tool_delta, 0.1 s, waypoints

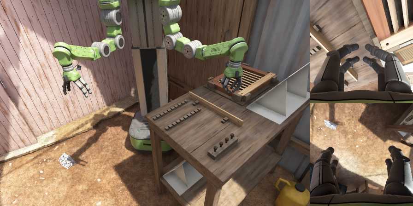R -501 582 948, 0 100 0, 96 0 -29, 126, tips 18 -74 147, 18 74 147, -18 74 147, -18 -74 147. L 394 619 940, 1 100 0, 99 -1 11, 13, tips 18 16 145, 18 -13 145, -18 -12 145, -18 12 145. Base. Camera 722, -4 59 81, 100 7 0

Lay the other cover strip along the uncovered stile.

R500500500500500500500 L477444501501500470504t500501501i500497502m500495501r500505501 B500500500
